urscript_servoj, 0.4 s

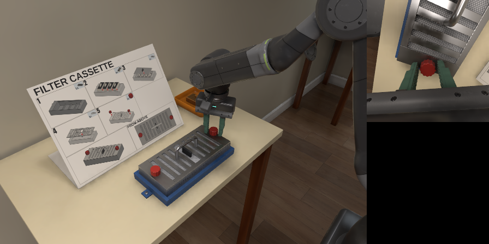R joints -4 37 83 0 60 -109, 569 -34 921, 0 -1 -100, 92 40 0, 35. Torso joints 414. Base. Camera 155 560 1496, 54 -59 -60, -74 -67 0
servoj([-0.0634, 0.6431, 1.4506, -0.0069, 1.0489, -1.9101])
rq_move(174)
set_torso([0.414])
set_base([0.000, 0.000, 0.0000])

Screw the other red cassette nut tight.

servoj([-0.0639, 0.6421, 1.4505, -0.0078, 1.0484, -2.7132])
rq_move(221)
